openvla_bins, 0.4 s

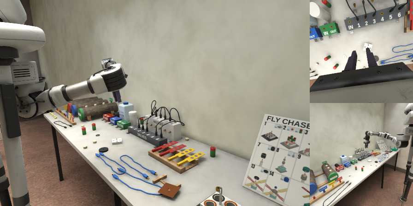R -228 -18 1237, 19 92 33, 62 14 -77, 28. Base. Camera 504, -4 -97 -22

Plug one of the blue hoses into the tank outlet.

128 128 128 128 128 128 65 115 142 119
